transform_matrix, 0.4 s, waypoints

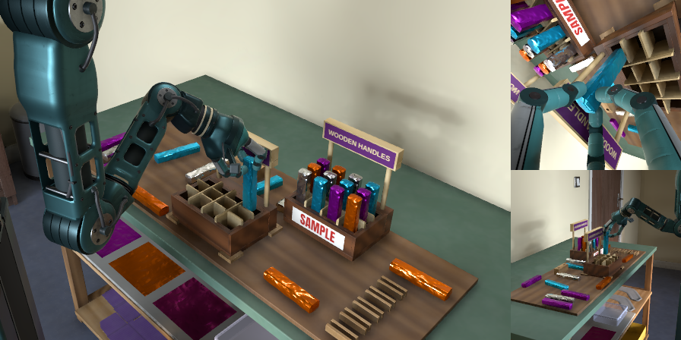R 389 188 208, 48 27 -84, -79 55 -27, 20, tips 0 -22 152, 7 4 150, -21 12 152. Base. Camera 141 -757 834, 23 81 -55, 97 -26 2
matrix: -0.383 -0.791 0.477 0.389 -0.791 0.548 0.273 0.188 -0.477 -0.273 -0.835 0.208; gripper: 0.020; thumb: 0.000 -0.022 0.152; index: 0.007 0.004 0.150; middle: -0.021 0.012 0.152
base: 0.000 0.000 0.000

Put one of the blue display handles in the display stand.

matrix: -0.384 -0.791 0.477 0.388 -0.791 0.548 0.272 0.187 -0.476 -0.273 -0.836 0.200; gripper: 0.004; thumb: -0.001 -0.007 0.146; index: 0.006 0.004 0.149; middle: -0.006 -0.004 0.142
